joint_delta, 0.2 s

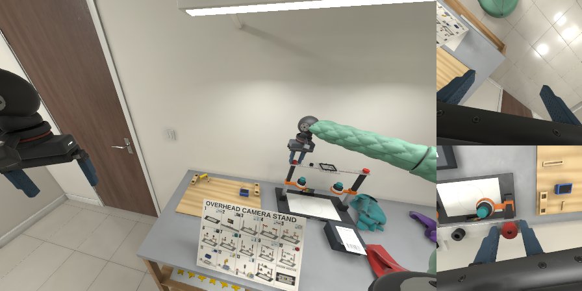R joints 52 84 -51 108 87 -90 45, 641 -617 327, 2 3 -100, 38 93 3, 36. L joints 107 64 -82 136 -68 100 -106, 499 252 538, 0 0 -100, 0 100 0, 110. Torso joints 862. Base. Camera 148 -29 797, 83 -25 -50, -29 -96 0

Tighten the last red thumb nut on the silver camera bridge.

R497497505497502496229500 B500500500
